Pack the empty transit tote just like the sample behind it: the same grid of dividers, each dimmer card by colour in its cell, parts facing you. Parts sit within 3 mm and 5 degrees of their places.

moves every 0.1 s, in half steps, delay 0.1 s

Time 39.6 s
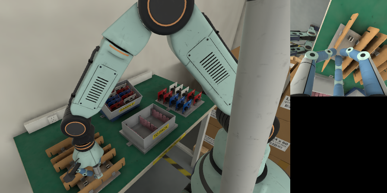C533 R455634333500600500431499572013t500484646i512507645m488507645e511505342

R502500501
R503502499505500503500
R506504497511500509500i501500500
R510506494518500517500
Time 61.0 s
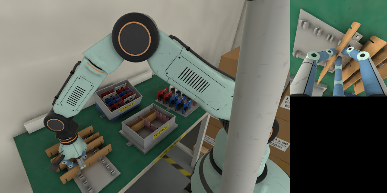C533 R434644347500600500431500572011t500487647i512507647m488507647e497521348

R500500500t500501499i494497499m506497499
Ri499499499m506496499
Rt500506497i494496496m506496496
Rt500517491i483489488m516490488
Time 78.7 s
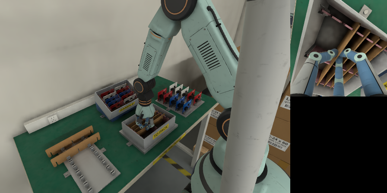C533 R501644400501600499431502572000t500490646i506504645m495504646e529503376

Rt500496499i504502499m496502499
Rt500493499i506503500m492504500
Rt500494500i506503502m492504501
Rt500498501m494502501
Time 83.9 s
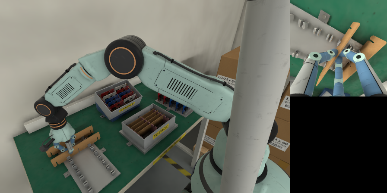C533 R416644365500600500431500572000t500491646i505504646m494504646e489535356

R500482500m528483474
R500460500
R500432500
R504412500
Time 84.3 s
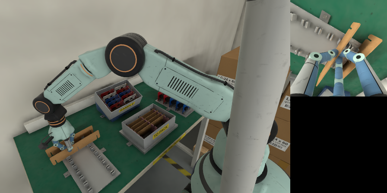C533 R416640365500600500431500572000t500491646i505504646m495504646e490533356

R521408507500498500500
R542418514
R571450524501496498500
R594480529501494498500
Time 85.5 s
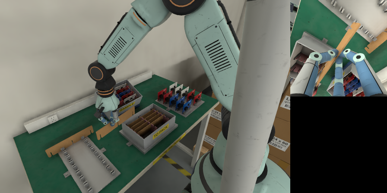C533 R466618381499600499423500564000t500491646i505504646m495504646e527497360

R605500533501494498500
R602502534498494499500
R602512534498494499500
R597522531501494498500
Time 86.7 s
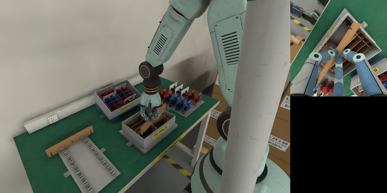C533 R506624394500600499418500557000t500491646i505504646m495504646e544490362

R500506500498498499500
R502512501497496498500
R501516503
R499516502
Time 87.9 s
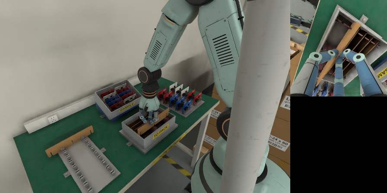C533 R505631395500600497430502571000t500491646i505504646m495504646e539494368

R500524500
R500528500
R500528500
R500528500
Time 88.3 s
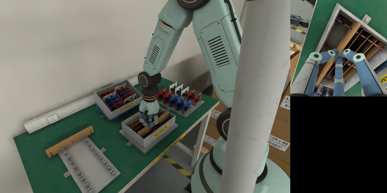C533 R505636396500600497430502571000t500491646i505504646m495504646e535497371

R500520500
R500510500t500520488i476485481m522486482
Rt500507497i491495495m508495495
R500496500t500499500i501500500m499500500
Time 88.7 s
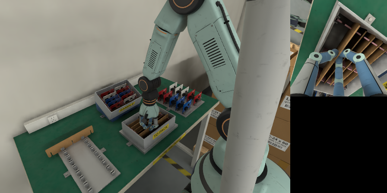C533 R505641396500600497430502571000t500491646i505504646m495504646e533499373

Rt500497500i502501500m498501500
Rt500496499i504502499m496502499
Rt500493499i508504500m493503500
Rt500493499i507503500
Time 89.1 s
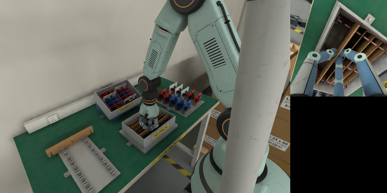C533 R505640396500600497430502571005t500487646i507506646m492506646e533499373

Rt500497501i506502501
Rt500500501
R500498500
R500482500m499500500
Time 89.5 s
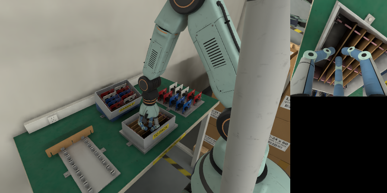C533 R505640396500600497430502571018t500482647i514509647m486508646e533499373

R498462499
R492448498
R477446496
R445462492
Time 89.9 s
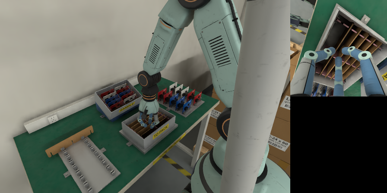C533 R504633395500600497430502571019t500482647i515509647m485508646e537495369

R416486487500500500500
R399500487
R395500487502500501500
R394500485
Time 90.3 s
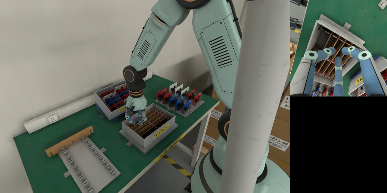C533 R488628393500600497430502571019t500482647i515509647m485508646e533496367

R394500485
R396500485
R396500485502502501500
R396500485
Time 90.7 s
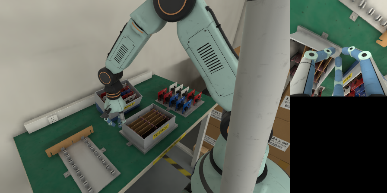C533 R465628390500600498430501571019t500482647i515509647m485508646e520503367

R398500486
R397500488
R397500488
R394502485502500501500
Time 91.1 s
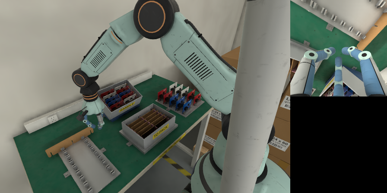C533 R442628387501600499430501572019t500482647i515509647m485508646e508514366

R396502485
R402504487
R413510488501500503500
R442524493
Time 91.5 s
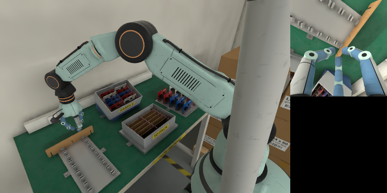C533 R419628384501600500430501572019t500482647i515509647m485508646e495530364

R472534496
R491522500501500503500
R497508501
hold
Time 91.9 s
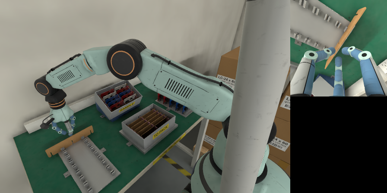C533 R411634383500600500430500572019t500482647i515509647m485508646e489540363

hold
R499514502
R496530503500502500500
R495536502
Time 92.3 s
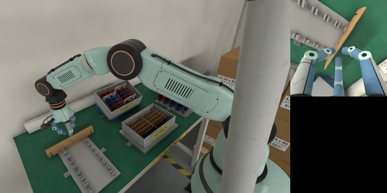C533 R411635383500600500430500572019t500482647i515509647m485508646e489540363

R497532501
R499528502
R500524500t500505500i495497500m504498500
R500514500
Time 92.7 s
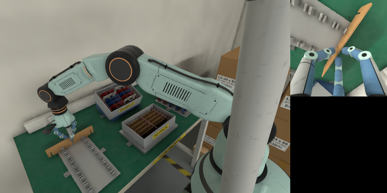C533 R410642383500600500431500572019t500482647i515509647m485508646e487545364

R500506500t500506500i495497500m504498500
Rt500505500i495497500m504498500
Rt500505500i495497500m504498500
Rt500500499i499499499m504497500
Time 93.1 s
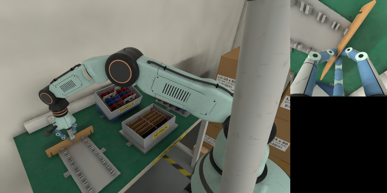C533 R410644383500600500431500572007t500489647i510506647m489506647e487546364

Rt500500499m505497500
Rm505496499
Rt500507497i492495496m507496495
Rt500517491i480488487m518489486
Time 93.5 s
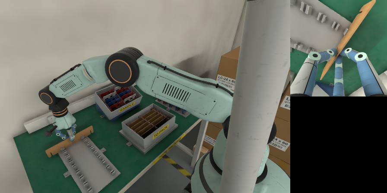C533 R410644383500600500431500572004t500488647i509505647m493505648e487546364

Rt500525484i471483476m527484475
R500498500t500526483i471483474m529482473
R500482500i471483474m528483474
R500460500
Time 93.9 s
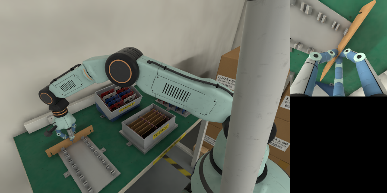C533 R410644383500600500431500572000t500491646i505504645m495504645e487546364

R500432500
R503412499
R520408502
R543418505500498500500
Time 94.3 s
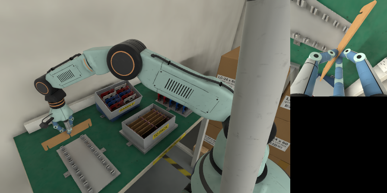C533 R410630383500600500431500572000t500491646i505504645m495504645e490538363

R574450511500496500500
R597478515499494497500
R607494518499494497500
R608498516500494500500
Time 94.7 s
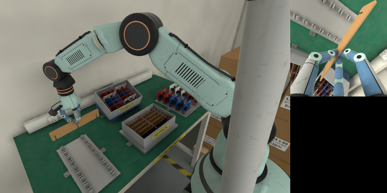C533 R425619385499600500429499570000t500491646i505504645m495504645e501520364

R608500516500494500500
R608500516499494497500
R608500516499494497500
R608500516499494497500
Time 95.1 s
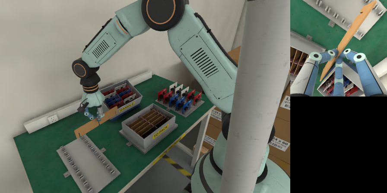C533 R449618389499600500426499567000t500491646i505504645m495504645e516506364

R608500516499494497500
R605500517499494497500
R605500517501494498500
R606500515501494498500
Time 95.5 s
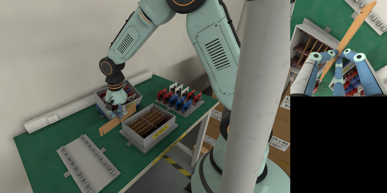C533 R473618393499600500423500564000t500491646i505504645m495504645e530497364

R606500515499494497500
R606502515499494497500
R603512516500494500500
R597522515500494500500
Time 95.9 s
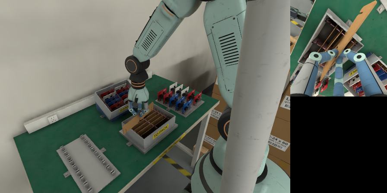C533 R496619396499600500420499560000t500491646i505504645m495504645e542491362

R577526513
R551524510499498497500
R525516505
hold
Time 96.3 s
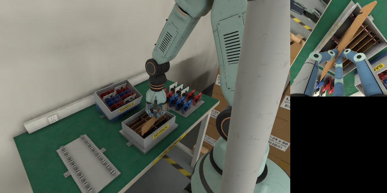C533 R513624399499600499418499557000t500491646i505504645m495504645e547490363

R500500500501500498500
hold
hold
R497506501498498499500
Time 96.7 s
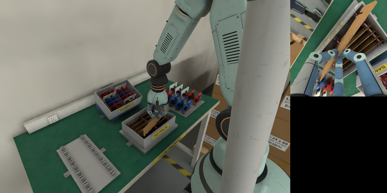C533 R514624399500600499418500557000t500491646i505504645m495504645e547490363

R496510500497498498500
R496514500
R498516499
R505514496500512500500
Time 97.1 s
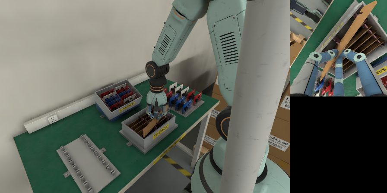C533 R513626399501600498417502556000t500491646i505504645m495504645e545491365

R508510493500524500500
R509508491500526500500
R509510491500522500500
R505512496500514500500
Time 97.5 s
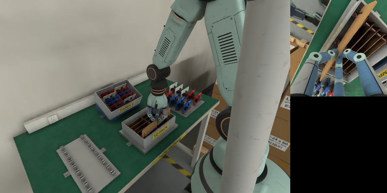C533 R515629398500600498426502567000t500491646i505504645m495504645e544491366

R501514498
R500516500
R500518500
R500514500
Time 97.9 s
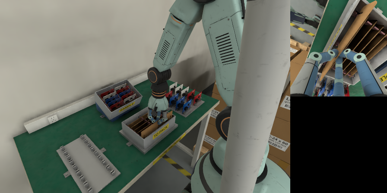C533 R515632397500600498430502572000t500491646i505504645m495504645e543493368

R500508500t500519488i478486482m522486482
Rt500507497i492495495m508495495
R501498498t500499500i501500500m499500500
Rt500497500i502501500m498501500
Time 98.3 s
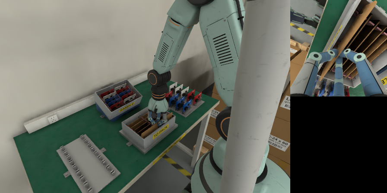C533 R515634397500600498430502572000t500491646i505504645m494504646e541494369

R500498500t500496499i504502499m496502499
Rt500493499i507503500m493503500
Ri507503501
Rt500497501m495502501
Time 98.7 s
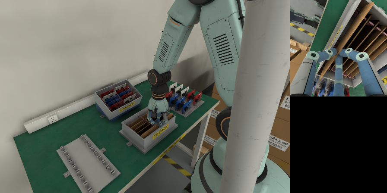C533 R515634397500600498430502572009t500485646i510507645m490507645e541493369

Rt500500501
R500498500
R500484500
R502470501i501500500
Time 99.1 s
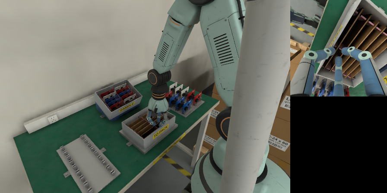C533 R515633397500600498430502572018t500482647i514509646m486508646e542493369

R512472511
R527484526
R545494546
R561498564
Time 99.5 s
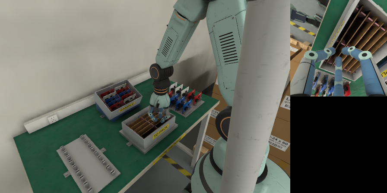C533 R518628400500600498430502572018t500483647i515509646m485509646e546491366

R570500571503500499500
R574502573
R574502573
R573502575
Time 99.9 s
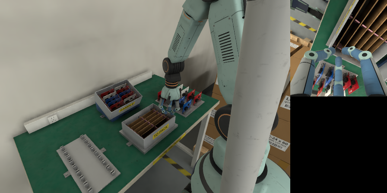C533 R533628414499600498430501572018t500483647i515509646m485509646e550492372

R574500576
R574500573
R574502573
R573502575504500497500
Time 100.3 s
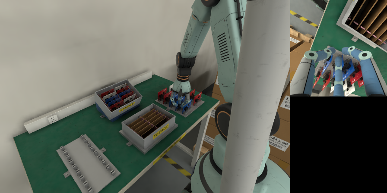C533 R549628431499600498430501572018t500483647i515509646m485509646e555495381

R573500575
R573500575
R572502572
R574502573
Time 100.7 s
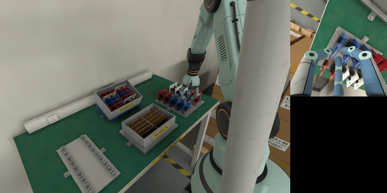C533 R565628447500600499430500572018t500483647i515509646m485509646e561500391

R572502572
R568500570
R554500555503500499500
R539502538
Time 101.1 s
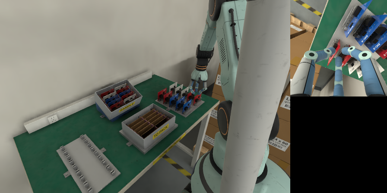C533 R581628463500600499430500572018t500483647i515509646m485509646e569507400

R520502518
R506500506
hold
hold
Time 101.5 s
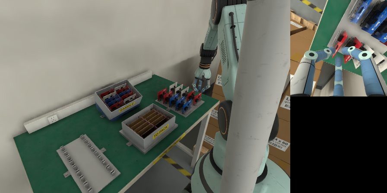C533 R586629468500600500430500572018t500483647i515509646m485509646e572510403

R496516503
R494532506500502500500
R496536507
R498532503
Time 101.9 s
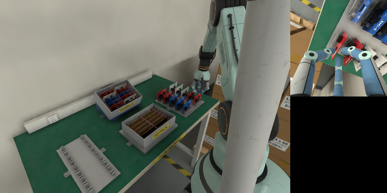C533 R585633469500600500431500572018t500483647i515509646m485509646e571512405

R499528502
R500524500t500505500i496498500m504498500
R500516500
Rt500505500i496498500m504497500
